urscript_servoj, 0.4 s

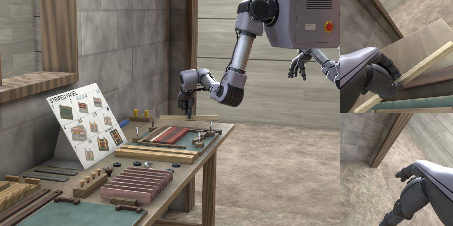R joints 6 20 122 17 -90 11, 480 -340 237, 0 0 -100, 100 0 0, 96, tips 15 -12 123, 26 105 124, 5 106 125, -16 106 122, -40 102 103. L joints -8 18 111 26 -66 -15, 431 316 84, -1 1 -100, -94 34 1, 6, tips 15 -38 124, 21 -59 125, 5 -58 125, -12 -41 57, -27 -39 53. Torso joints 582. Base. Camera -1778 1347 597, 90 -38 -20, -39 -92 1
servoj([0.1052, 0.3500, 2.1324, 0.3001, -1.5643, 0.1846]) # right
rq_move(0) # right
set_thumb([0.015, -0.012, 0.123]) # right
set_index([0.026, 0.105, 0.124]) # right
set_middle([0.005, 0.106, 0.125]) # right
set_ring([-0.016, 0.106, 0.122]) # right
set_little([-0.040, 0.102, 0.103]) # right
servoj([-0.1415, 0.3054, 1.9322, 0.4575, -1.1551, -0.2609]) # left
rq_move(240) # left
set_thumb([0.015, -0.038, 0.124]) # left
set_index([0.021, -0.059, 0.125]) # left
set_middle([0.005, -0.058, 0.125]) # left
set_ring([-0.012, -0.041, 0.057]) # left
set_little([-0.027, -0.039, 0.053]) # left
set_torso([0.582])
set_base([0.000, 0.000, 0.0000])

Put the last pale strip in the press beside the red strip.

servoj([0.1044, 0.3476, 2.1331, 0.2965, -1.5646, 0.1827]) # right
servoj([-0.3951, 0.3158, 2.0803, 0.1016, -1.0485, 0.2830]) # left
rq_move(255) # left
set_thumb([0.020, -0.071, 0.106]) # left
set_index([0.020, -0.040, 0.117]) # left
set_middle([0.005, -0.041, 0.116]) # left
set_ring([-0.012, -0.042, 0.056]) # left
set_little([-0.027, -0.039, 0.051]) # left
set_base([0.000, 0.000, -0.0002])
